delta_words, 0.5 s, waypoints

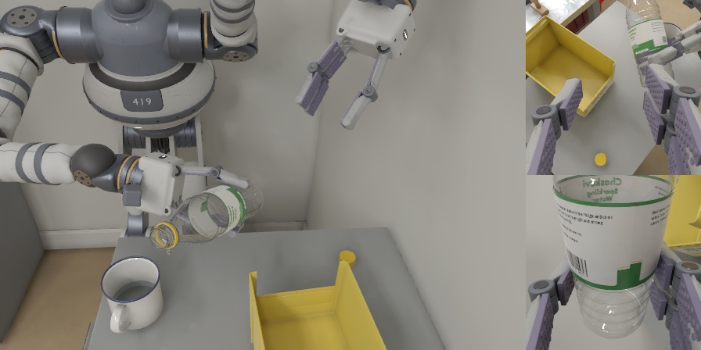R -32 396 456, 96 8 -28, -17 93 -34, 58. L 97 248 487, -47 72 -51, -73 0 68, 56. Camera 590, 2 60 80, 100 -3 0

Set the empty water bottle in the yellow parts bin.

R right 45 down 25 near 1 tipnear 35 ccw 1 tipleft 16 close 3 L right 0 open 1
